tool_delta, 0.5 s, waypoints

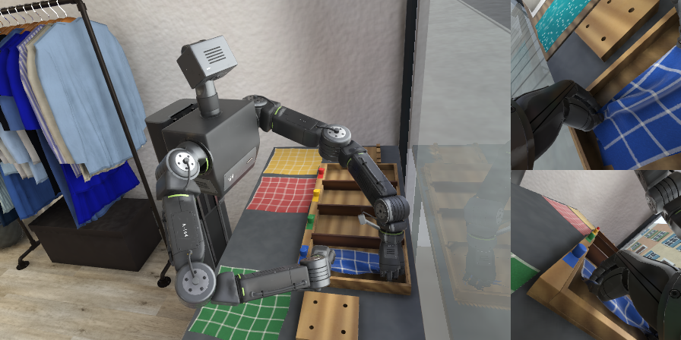R 75 809 790, 9 94 33, 25 -34 91, 1, tips 13 37 102, 17 49 104, 3 52 104, -10 48 102, -24 49 92. L 255 812 746, 9 94 33, 25 -34 91, 1, tips 13 -35 103, 17 -48 105, 3 -49 104, -11 -45 103, -24 -46 92. Base. Camera 844, -7 49 87, 99 15 0

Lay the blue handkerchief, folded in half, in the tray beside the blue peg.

R500500500500500500502t501496501i500501500m500501500r500503500l500503500 L500498501500500500499t500502500i500499500m500498500r500496500l500497500 B500500500
